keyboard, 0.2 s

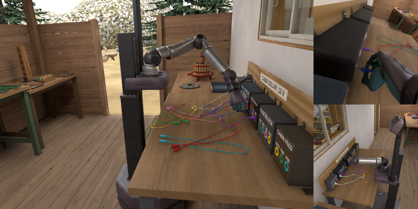R 475 463 1165, 35 93 -11, -30 0 -95, 2, tips 16 34 106, 19 57 107, 7 45 62, -10 43 55, -22 42 51. Base. Camera 1309, -2 32 95, 100 5 0

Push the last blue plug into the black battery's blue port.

> d6 s1 x2 index 0 1 0
